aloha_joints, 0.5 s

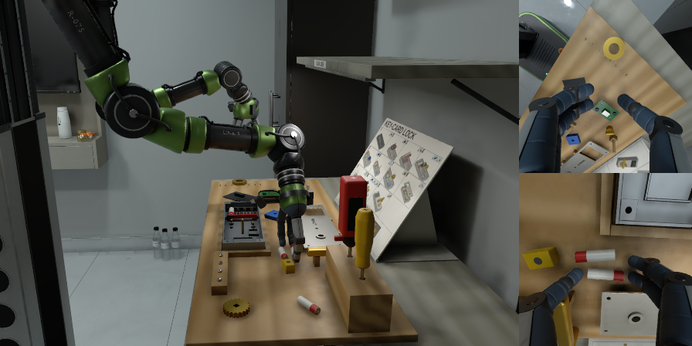R joints -17 19 62 -38 -87 -77, 561 -146 32, 0 2 -100, -15 99 2, 59, tips 0 -39 146, 12 37 146, -12 37 146. L joints 16 -4 113 -13 -71 -161, 472 358 166, -1 0 -100, 82 57 -1, 31, tips 0 25 146, 12 -23 147, -12 -23 147. Torso joints 802. Base. Camera 438 -1057 465, 5 96 -27, 100 -6 0
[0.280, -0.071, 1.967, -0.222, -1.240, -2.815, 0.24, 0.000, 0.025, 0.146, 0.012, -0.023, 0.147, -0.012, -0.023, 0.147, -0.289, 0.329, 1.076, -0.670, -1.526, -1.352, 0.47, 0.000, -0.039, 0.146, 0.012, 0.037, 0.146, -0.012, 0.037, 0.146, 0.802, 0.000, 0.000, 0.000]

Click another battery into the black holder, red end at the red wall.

[0.280, -0.071, 1.967, -0.222, -1.240, -2.815, 0.25, 0.000, 0.025, 0.146, 0.012, -0.024, 0.147, -0.012, -0.023, 0.147, -0.289, 0.329, 1.076, -0.670, -1.526, -1.353, 0.24, 0.000, -0.030, 0.146, 0.012, 0.028, 0.147, -0.012, 0.029, 0.146, 0.802, 0.000, 0.000, 0.000]
